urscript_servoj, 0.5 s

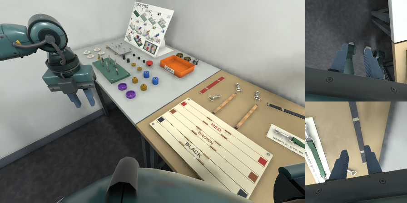R joints 112 86 -105 63 -92 97 -68, 354 -676 129, 0 -1 -100, 70 -72 0, 32. L joints 102 41 -93 107 -81 92 -114, 434 153 142, 0 0 -100, 0 -100 0, 32. Torso joints 315. Base. Camera 109 -13 445, 69 -12 -71, -16 -99 0
servoj([1.9597, 1.5021, -1.8330, 1.0936, -1.6107, 1.6930, -1.1872]) # right
rq_move(181) # right
servoj([1.7715, 0.7192, -1.6278, 1.8653, -1.4066, 1.5983, -1.9967]) # left
rq_move(180) # left
set_torso([0.315])
set_base([0.000, 0.000, 0.0000])

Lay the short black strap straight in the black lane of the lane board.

servoj([1.7884, 1.4896, -1.9037, 1.0438, -1.5023, 1.4777, -1.2241]) # right
servoj([1.7716, 0.7199, -1.6278, 1.8663, -1.4066, 1.5982, -1.9964]) # left
set_base([0.000, 0.000, 0.0003])
